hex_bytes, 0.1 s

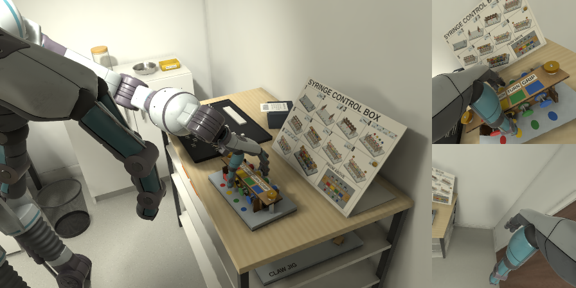R -145 195 240, 0 100 0, 99 0 -14, 119, tips 21 -14 152, 30 130 154, 6 130 155. L 53 669 831, 0 100 0, -88 0 -47, 104, tips 22 5 153, 34 -120 155, 8 -119 155. Base. Camera 729, -4 54 84, 100 7 0

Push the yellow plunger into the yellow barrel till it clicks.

80080080080080080000080080080080080080080080080080080080080080080011C8008307F47FA7CA7FF8067C8800800800800
